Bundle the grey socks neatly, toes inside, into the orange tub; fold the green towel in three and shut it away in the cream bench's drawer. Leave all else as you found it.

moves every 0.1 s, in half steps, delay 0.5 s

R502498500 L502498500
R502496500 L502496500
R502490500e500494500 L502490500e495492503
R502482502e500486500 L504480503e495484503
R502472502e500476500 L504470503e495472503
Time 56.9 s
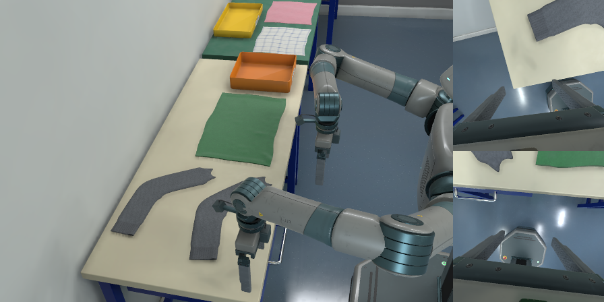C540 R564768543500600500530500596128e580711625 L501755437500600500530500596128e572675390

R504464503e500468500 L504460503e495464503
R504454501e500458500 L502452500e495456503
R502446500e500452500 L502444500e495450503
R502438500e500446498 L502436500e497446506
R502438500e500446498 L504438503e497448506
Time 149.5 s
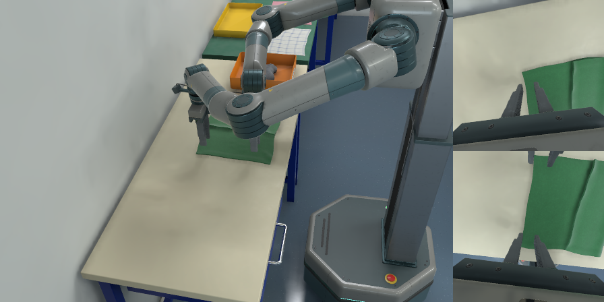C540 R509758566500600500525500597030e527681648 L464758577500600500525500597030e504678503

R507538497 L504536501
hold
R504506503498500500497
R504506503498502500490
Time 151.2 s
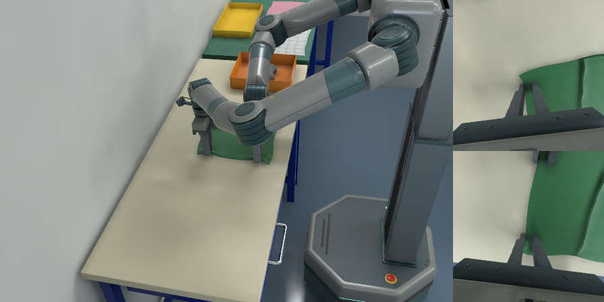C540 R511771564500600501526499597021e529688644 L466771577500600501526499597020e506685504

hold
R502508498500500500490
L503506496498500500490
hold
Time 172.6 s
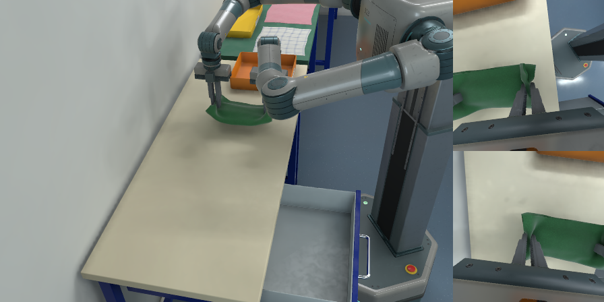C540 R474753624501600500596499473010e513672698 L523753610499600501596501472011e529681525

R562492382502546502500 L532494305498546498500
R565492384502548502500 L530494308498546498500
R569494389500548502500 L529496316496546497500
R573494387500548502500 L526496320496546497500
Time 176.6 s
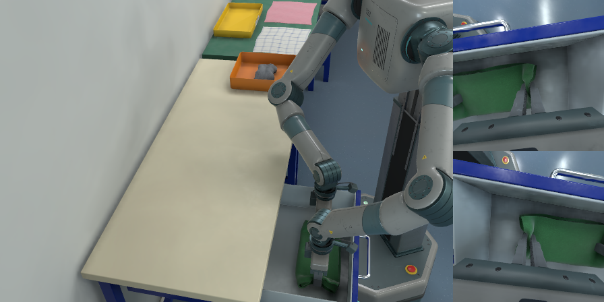C540 R561810512500600500478500402009e538723592 L550810462500600501478501403010e601683428

R504428517 L498428486
R503402510e464460499 L499402492
R503394508e463454493 L501394496
R503392507 L500390500
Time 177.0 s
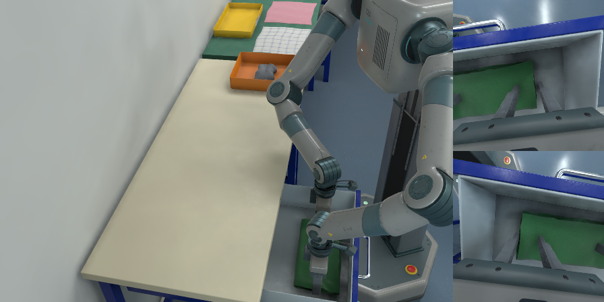C540 R562810515500600500478500402050e536724595 L549810458500600500478500402050e601683428

R503396507 L500396500
R501428504 L500426500
hold
R502490502
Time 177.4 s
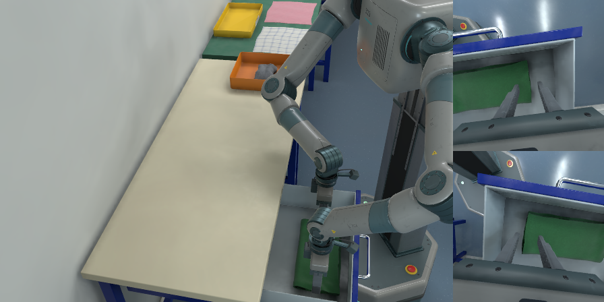C540 R562800519500600500478500402050e532721597 L548800455499600500478500402050e606677425

hold
hold
hold
hold
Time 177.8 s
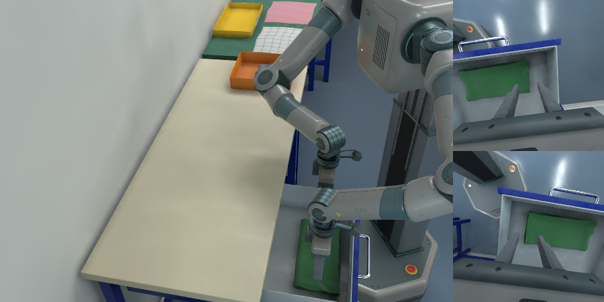C540 R562782519500600499478499403050e526714596 L548782454499600500478500402050e612669422

L501496504
R501498504 L501496506
hold
hold
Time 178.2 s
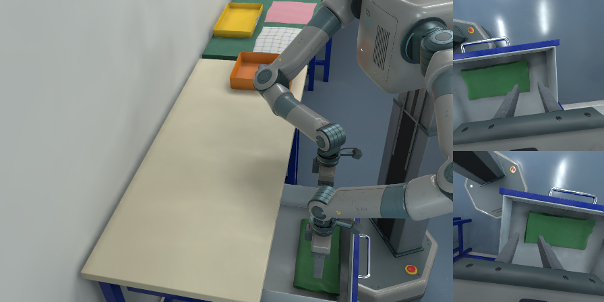C540 R563781519500600500478500402050e526713596 L548782454500600500478500402050e612668422

hold
R490460525500496500500 L531498513506476501460
R479422549500492500500 L560498521512450504460e556492490
R470394568500490500500 L583498528516430504460
R467390576500490500500e438440550 L586498533515426506482
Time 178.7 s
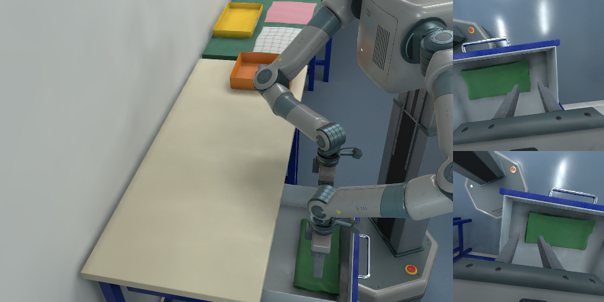C540 R563781520500600500478500402050e526713596 L548781455500600500478500402050e612668422

R462398583500488500500e427414556 L586500533515426506500
R456410593502486500500e427410568 L583500530515426506500
R453428604502482500500 L583500528518426505500
R449444614502480498500 L583500530518426505500
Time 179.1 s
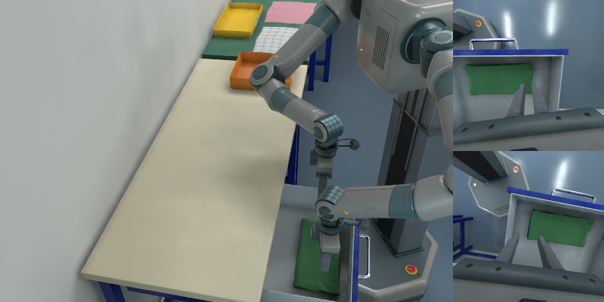C540 R560773524500600500481500402050e522711599 L554781457498600504496504400008e616668421

R446456620502478498500 L579506530517426507500
R446464621502478498500 L570514530515426506500
R449470616502478500500 L555528528513430508500
R452474608502480500500 L540540528508436511500
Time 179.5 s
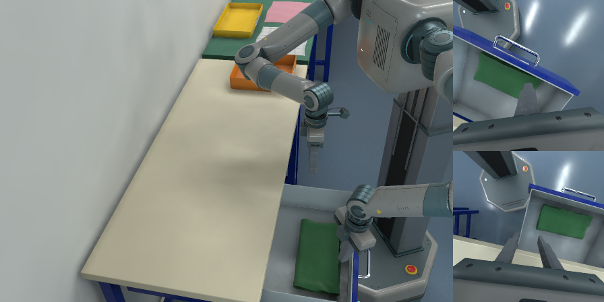C540 R553756539499600499488499401050e510698609 L569782462491599511540514410000e633666419

R458478591502484500500 L526550528506440513500
R468482570502488500500e492468580 L516556531506442513500e485546504
R481488548502492500500 L496548530508450513500e485556506
R490492525 L472532524506466513500e477550505
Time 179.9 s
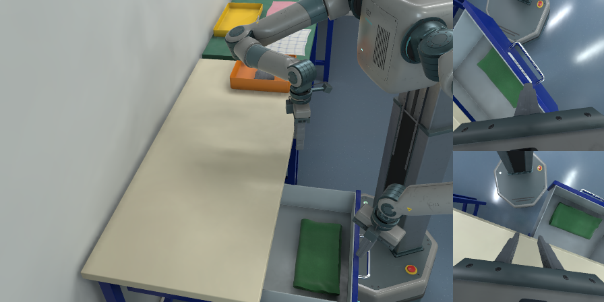C540 R544748559500600499502499400050e502690630 L582784467481597514575524438000e648664420

L444516524504482513500e471546504
L414502522504496515500e459540504
L389500526503500519500
L375500528505500521500
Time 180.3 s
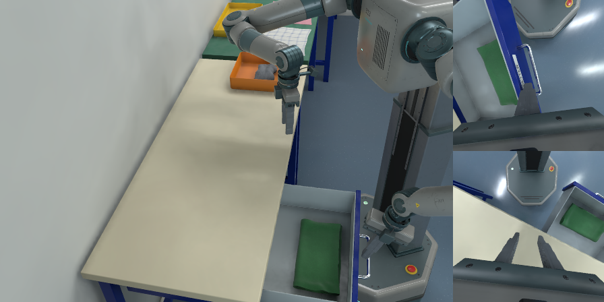C540 R537745574500600500511500401050e500684649 L586792471470595510590531468000e648667421

L368498529505500523500
R502500502 L366498529505500523500
L368496529504500525500
L371496528502500525500
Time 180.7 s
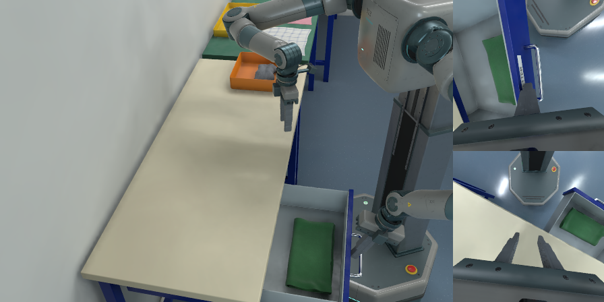C540 R536744576499600500512500401050e500682652 L577796475461592509590540480000e644675421

L371494528502500525500
L369494527504500525500
L381494525505498521500
L408494519502498514500e449530519
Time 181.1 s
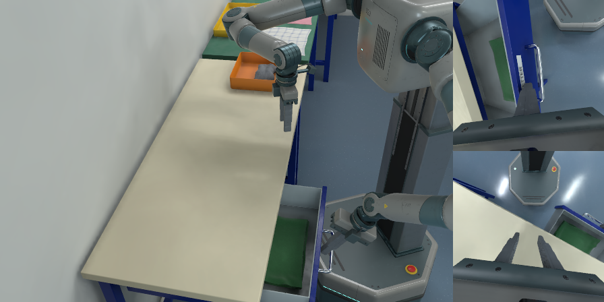C540 R536744576500600500512500401050e500683652 L554796480450586512584552481000e634684423

L437494513
L454494510499500504500
L467494507
R502498502
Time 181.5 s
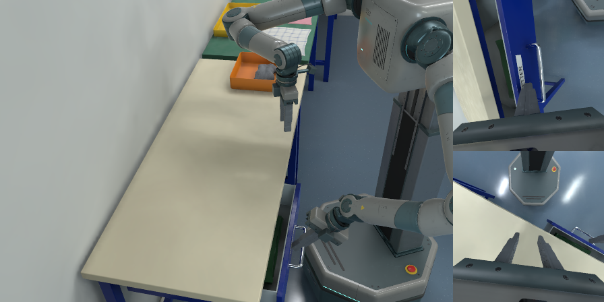C540 R536744576500600500512500401050e500683652 L532796485438577515575563483000e624694427

L492496503
hold
hold
L527482498499500496540
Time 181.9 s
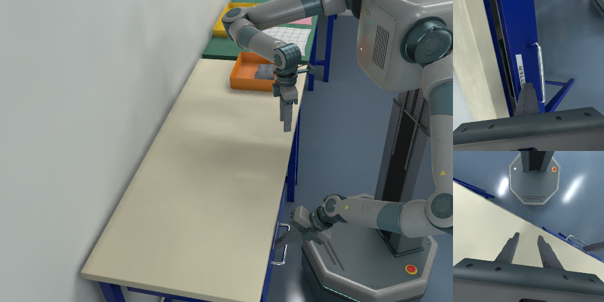C540 R536744576500600500512500401050e500683652 L520796488435575515573567484000e616698430

L552466491499500492540
L566446487497500492540
L568436488498500488540
L563422487495500477500
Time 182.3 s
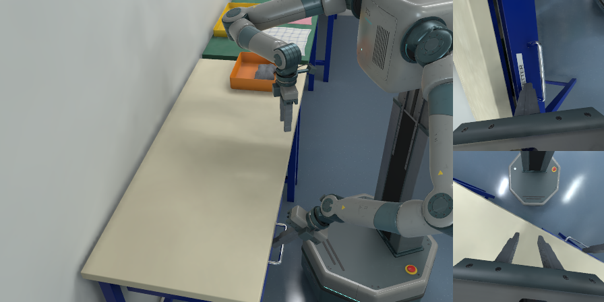C540 R536744576500600500512500401050e500683652 L518795488435574515572567484000e615699430

L550402489493500467500
L544386492490500460500
L541382496490502456500
L533412499495502467500
